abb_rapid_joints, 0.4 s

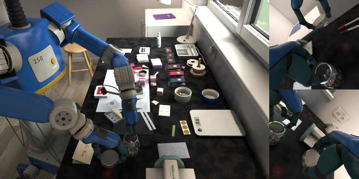R joints 108 82 -122 104 -89 29 -152, 609 -310 153, 0 0 -100, 96 28 0, 49, tips 15 14 124, 21 77 125, 4 79 126. L joints 67 10 -47 71 52 -68 9, 620 -161 115, 1 -1 -100, -61 79 -1, 19, tips 16 -23 124, 15 -71 125, 6 -43 71. Torso joints 515. Camera 851 -677 724, -30 75 -58, 94 35 -3
T_ROB_R: MoveAbsJ [107.7,82.2,-121.8,103.8,-89.3,28.8,-152.3], vmax, fine, tool0;
T_ROB_R: g_MoveTo 48.6;
T_ROB_R: Set_thumb [14.6,14.4,124.3];
T_ROB_R: Set_index [20.5,77.0,125.3];
T_ROB_R: Set_middle [4.4,79.0,125.9];
T_ROB_L: MoveAbsJ [67.5,10.3,-47.0,70.7,52.2,-67.9,8.6], vmax, fine, tool0;
T_ROB_L: g_MoveTo 18.5;
T_ROB_L: Set_thumb [15.6,-23.1,124.5];
T_ROB_L: Set_index [15.5,-70.5,125.1];
T_ROB_L: Set_middle [6.2,-42.8,70.7];
Set_torso [515.1];

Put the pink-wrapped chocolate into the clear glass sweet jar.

T_ROB_R: MoveAbsJ [107.7,82.1,-121.8,103.8,-89.3,28.8,-152.2], vmax, fine, tool0;
T_ROB_R: g_MoveTo 33.5;
T_ROB_R: Set_thumb [16.9,47.5,116.3];
T_ROB_R: Set_index [20.5,56.7,121.0];
T_ROB_R: Set_middle [5.2,66.8,123.4];
T_ROB_L: MoveAbsJ [64.7,11.7,-41.0,67.6,59.8,-66.6,6.5], vmax, fine, tool0;
T_ROB_L: g_MoveTo 18.9;
T_ROB_L: Set_thumb [15.7,-22.4,124.5];
T_ROB_L: Set_index [15.4,-70.4,125.1];
T_ROB_L: Set_middle [6.2,-43.5,74.0];
